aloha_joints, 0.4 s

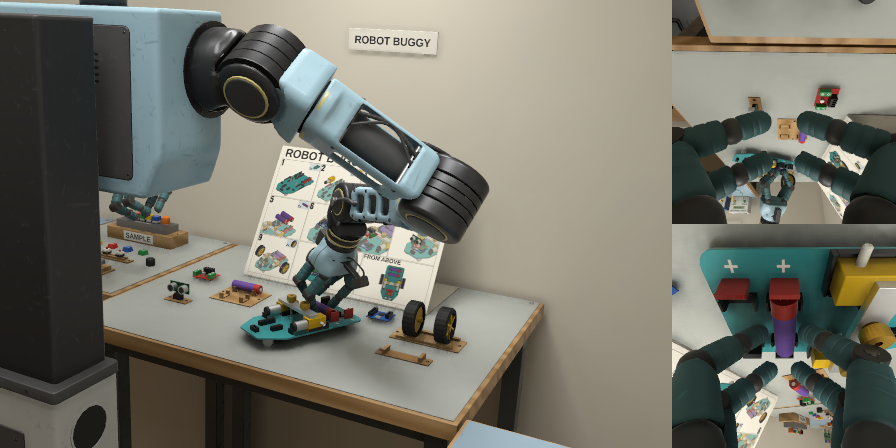R joints 32 54 -63 109 -121 54 75, 426 -142 48, 19 39 -90, -89 45 0, 23, tips 18 -20 130, 19 19 130, -19 14 128, -19 -14 128. L joints 77 70 -98 102 -76 59 24, 439 258 131, 0 -41 -91, 100 0 0, 16, tips 19 16 109, 19 -16 109, -19 -16 109, -19 16 109. Torso joints 781. Base. Camera -739 -737 534, 87 42 -25, 45 -89 4
[1.341, 1.226, -1.718, 1.789, -1.328, 1.028, 0.419, 0.15, 0.019, 0.016, 0.109, 0.019, -0.016, 0.109, -0.019, -0.016, 0.109, -0.019, 0.016, 0.109, 0.556, 0.940, -1.102, 1.906, -2.109, 0.944, 1.306, 0.21, 0.018, -0.020, 0.130, 0.019, 0.019, 0.130, -0.019, 0.014, 0.128, -0.019, -0.014, 0.128, 0.781, 0.000, 0.000, 0.000]

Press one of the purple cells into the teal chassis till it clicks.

[1.340, 1.225, -1.719, 1.787, -1.328, 1.027, 0.418, 0.15, 0.019, 0.017, 0.109, 0.019, -0.017, 0.109, -0.019, -0.017, 0.109, -0.019, 0.017, 0.108, 0.595, 0.948, -1.081, 1.957, -2.075, 1.008, 1.317, 0.29, 0.018, -0.023, 0.132, 0.019, 0.025, 0.131, -0.019, 0.023, 0.131, -0.019, -0.023, 0.131, 0.782, 0.000, 0.000, 0.000]
